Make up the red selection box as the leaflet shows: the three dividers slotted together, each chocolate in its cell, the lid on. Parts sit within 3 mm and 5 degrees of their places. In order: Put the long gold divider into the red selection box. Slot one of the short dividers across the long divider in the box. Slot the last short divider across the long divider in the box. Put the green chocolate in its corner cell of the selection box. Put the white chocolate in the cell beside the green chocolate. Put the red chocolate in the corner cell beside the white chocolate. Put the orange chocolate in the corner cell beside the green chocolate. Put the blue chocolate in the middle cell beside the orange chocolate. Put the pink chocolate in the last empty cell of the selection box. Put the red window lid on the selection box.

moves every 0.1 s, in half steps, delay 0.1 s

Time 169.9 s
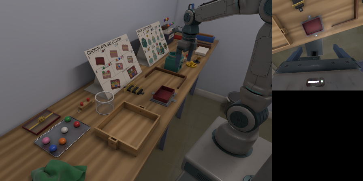C535 R566602464500600500569500572110e604517389

hold
R500496500
R500484500e500486500
R500470500e500468500
R500458500e500456500
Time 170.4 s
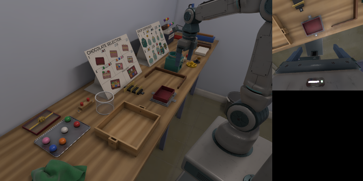C535 R566600464500600500569500572110e605516389

R500448500e501456498
R500448500e501458498
R500454500e500458500
R500458500e500458500
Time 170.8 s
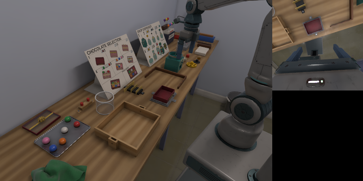C535 R566589464500600500569500572110e605507389

R500458500e500458500
R500460500e500458500
R500460500e500458500
R500460500e500458500
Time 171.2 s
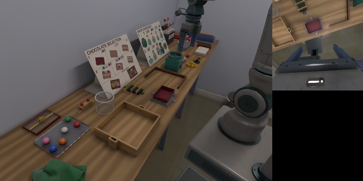C535 R566580464500600500569500572110e605498389

R500458500e500458500
R500462500e499458502
R500474500e499460504
R502488501
